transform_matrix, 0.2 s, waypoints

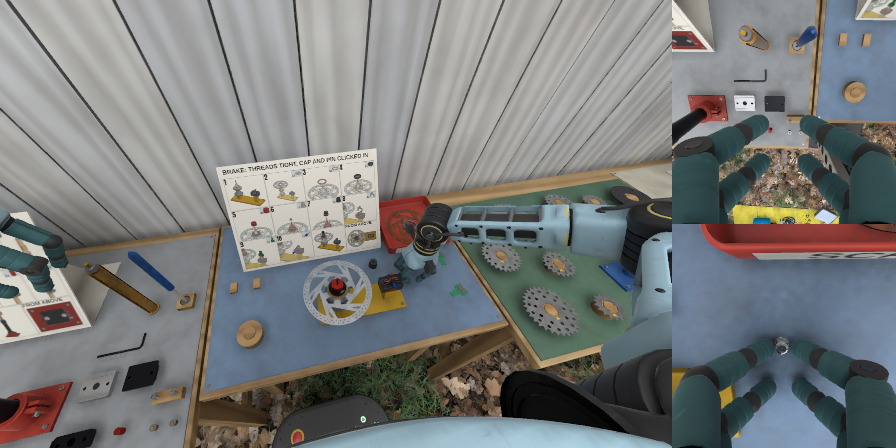R 413 -298 778, 0 0 -100, 0 -100 0, 13, tips 19 -15 130, 19 14 130, -19 14 130, -19 -15 130. L 369 351 1098, 0 0 -100, 0 -100 0, 24, tips 19 20 131, 19 -20 131, -19 -20 131, -19 20 131. Base. Camera 129 -16 1384, 64 -14 -76, -21 -98 0
right matrix: 1.000 0.000 -0.003 0.413 0.000 -1.000 -0.001 -0.298 -0.003 0.001 -1.000 0.778; gripper: 0.013; thumb: 0.019 -0.015 0.130; index: 0.019 0.014 0.130; middle: -0.019 0.014 0.130; ring: -0.019 -0.015 0.130
left matrix: 1.000 0.000 -0.002 0.369 0.000 -1.000 0.001 0.351 -0.002 -0.001 -1.000 1.098; gripper: 0.024; thumb: 0.019 0.020 0.131; index: 0.019 -0.020 0.131; middle: -0.019 -0.020 0.131; ring: -0.019 0.020 0.131
base: 0.000 0.000 0.000

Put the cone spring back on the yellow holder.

right matrix: 1.000 -0.011 0.000 0.414 -0.011 -1.000 -0.001 -0.297 0.000 0.001 -1.000 0.778; gripper: 0.021; thumb: 0.018 -0.019 0.132; index: 0.019 0.018 0.131; middle: -0.019 0.018 0.131; ring: -0.019 -0.018 0.130
left matrix: 1.000 0.001 0.000 0.369 0.001 -1.000 0.002 0.351 0.000 -0.002 -1.000 1.099; index: 0.019 -0.020 0.132; middle: -0.019 -0.020 0.132
